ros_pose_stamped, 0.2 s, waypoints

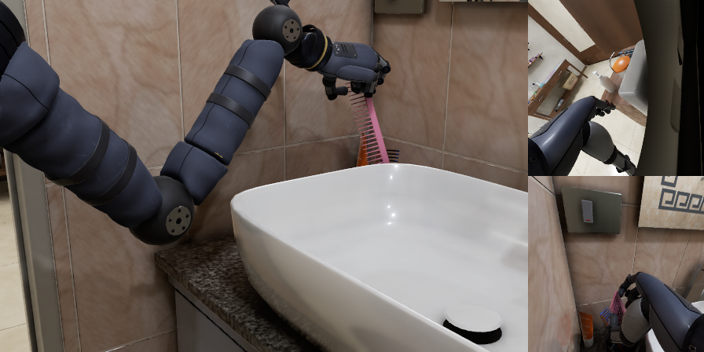R 600 -578 243, 65 -7 -76, 21 -94 27, 19, tips 17 23 106, 18 70 108, 6 45 62, -10 42 56, -22 42 51. L 602 -106 308, 0 0 -100, -100 0 0, 96, tips 15 12 123, 21 -106 124, 4 -106 125, -13 -107 122, -28 -104 102. Camera -471 -658 402, 94 22 -28, 22 -98 -1
right_pose: {position: {x: 0.5999, y: -0.5785, z: 0.2432}, orientation: {x: 0.927, y: 0.148, z: 0.333, w: 0.092}}
right_gripper: {position: 0.0191}
right_thumb: {thumb_x: 0.0169, thumb_y: 0.0233, thumb_z: 0.1064}
right_index: {index_x: 0.0176, index_y: 0.0697, index_z: 0.1078}
right_middle: {middle_x: 0.0062, middle_y: 0.0450, middle_z: 0.0624}
right_ring: {ring_x: -0.0101, ring_y: 0.0424, ring_z: 0.0560}
right_little: {little_x: -0.0219, little_y: 0.0417, little_z: 0.0512}
left_pose: {position: {x: 0.6016, y: -0.1058, z: 0.3083}, orientation: {x: -0.707, y: 0.707, z: 0.000, w: 0.000}}
left_gripper: {position: 0.0960}
left_thumb: {thumb_x: 0.0150, thumb_y: 0.0120, thumb_z: 0.1231}
left_index: {index_x: 0.0211, index_y: -0.1057, index_z: 0.1242}
left_middle: {middle_x: 0.0040, middle_y: -0.1062, middle_z: 0.1253}
left_ring: {ring_x: -0.0126, ring_y: -0.1069, ring_z: 0.1215}
left_little: {little_x: -0.0282, little_y: -0.1044, little_z: 0.1022}

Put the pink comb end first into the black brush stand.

right_pose: {position: {x: 0.6101, y: -0.6112, z: 0.2396}, orientation: {x: 0.942, y: 0.044, z: 0.329, w: 0.059}}
right_gripper: {position: 0.0037}
right_thumb: {thumb_x: 0.0174, thumb_y: 0.0323, thumb_z: 0.1031}
right_index: {index_x: 0.0183, index_y: 0.0604, index_z: 0.1041}
right_middle: {middle_x: 0.0061, middle_y: 0.0450, middle_z: 0.0623}
right_ring: {ring_x: -0.0106, ring_y: 0.0419, ring_z: 0.0565}
right_little: {little_x: -0.0213, little_y: 0.0409, little_z: 0.0518}
left_pose: {position: {x: 0.6014, y: -0.1058, z: 0.3084}, orientation: {x: -0.707, y: 0.707, z: 0.000, w: 0.000}}
